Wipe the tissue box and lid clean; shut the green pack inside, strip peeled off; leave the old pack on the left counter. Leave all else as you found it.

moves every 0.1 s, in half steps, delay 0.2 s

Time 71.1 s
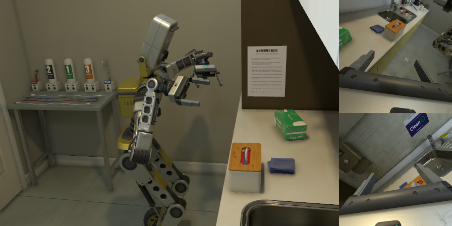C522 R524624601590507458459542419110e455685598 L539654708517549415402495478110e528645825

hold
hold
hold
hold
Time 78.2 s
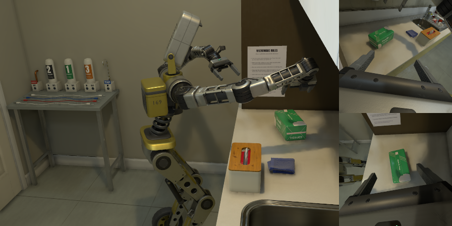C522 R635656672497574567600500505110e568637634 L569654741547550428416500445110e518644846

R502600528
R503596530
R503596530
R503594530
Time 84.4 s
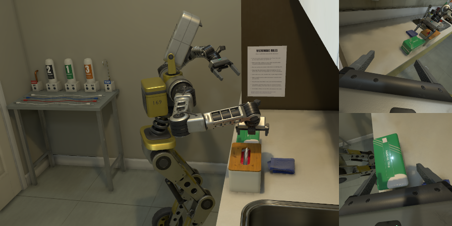C522 R580688633515577562597500477110e502656598 L569654741547550428416500445110e518644846

R546488413490498502500
R547488413490500502500
R547488411490500502500
R545492411490500502500
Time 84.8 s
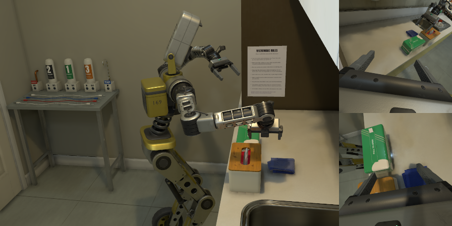C522 R590685614513581558598500478110e516654599 L569654741547550428416500445110e518644846

R540514425490500502500
R531532441492500502500
R519528465
hold
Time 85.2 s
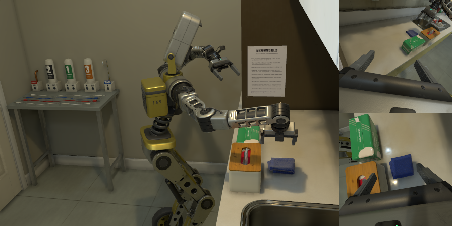C522 R598685597512584553598501478110e532653603 L569654741547550428416500445110e518644846

hold
hold
hold
hold
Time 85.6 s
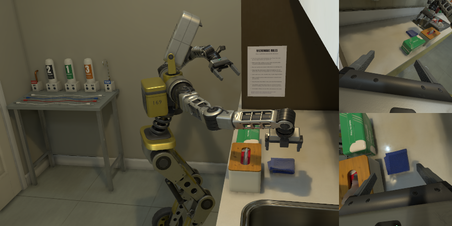C522 R600688594511585552598500478110e534653603 L569654741547550428416500445110e518644846

hold
R506534515500500500460
R512568532
R513584540
R511578540
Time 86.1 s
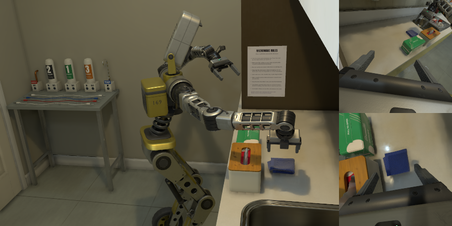C522 R601695597511585552598501478070e532654603 L569654741547550428416500445110e518644846

R508566535500502498500
R507552529
R508542525
R507536521
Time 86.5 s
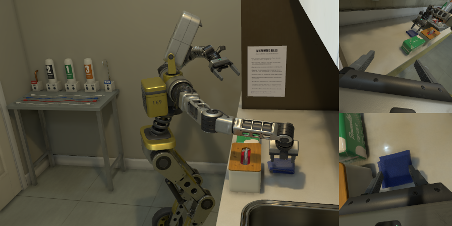C522 R603709605512585552597500477070e529655602 L569654741547550428416500445110e518644846

R503522514
hold
hold
hold
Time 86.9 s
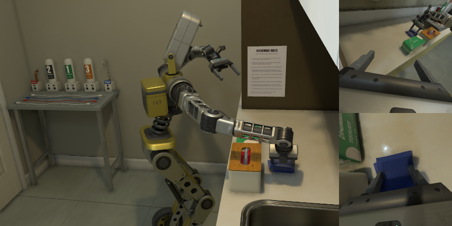C522 R604714607513585552597499477070e530656602 L569654741547550428416500445110e518644846

R500504502500500502490
R500504502500500502490
R500506500499500502490
R498504499498500500490
R498504499500498500490
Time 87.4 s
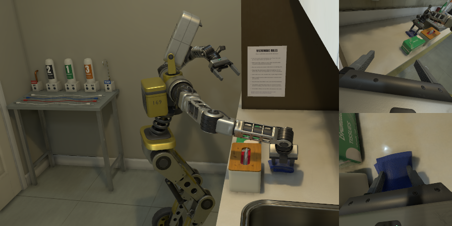C522 R604714608512585552597500477051e530656602 L569654741547550428416500445110e518644846

R498504499500498502490
R500504500500500502490
R500504500498500500490
R500504498498500500490
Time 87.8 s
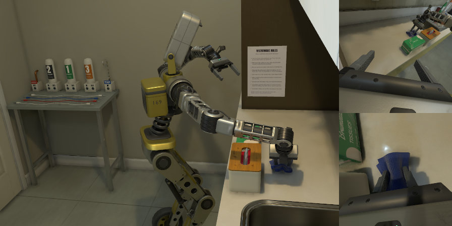C522 R604714608512585552597500477032e530656602 L569654741547550428416500445110e518644846

R498504499500500502490
R498506499500500502490
R498506499499500502490
R500506498498500500491
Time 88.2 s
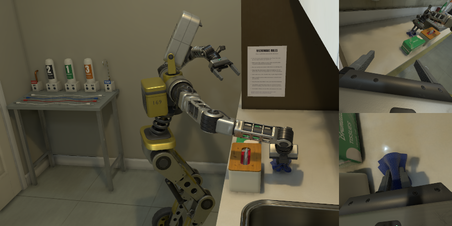C522 R604714608513584552597500477018e530656602 L569654741547550428416500445110e518644846

R500506498500500500491
R498506499500500502492
R498506499499500502492
R498506499499500502492
